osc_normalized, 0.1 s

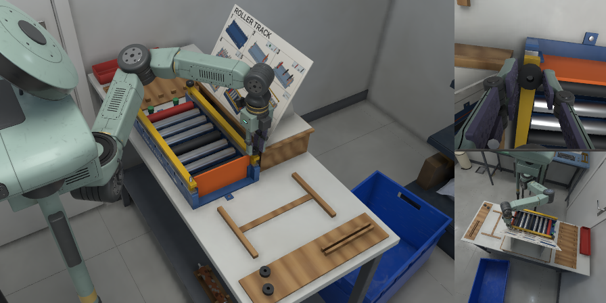R 697 -27 133, 0 0 -100, -99 -12 0, 28. Base. Camera 87 -857 1076, 38 62 -68, 86 -52 1

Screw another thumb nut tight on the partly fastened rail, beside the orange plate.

[-0.002, 0.000, -0.001, 0.000, -0.001, -0.331, 0.62, 0.000, 0.000, 0.000]
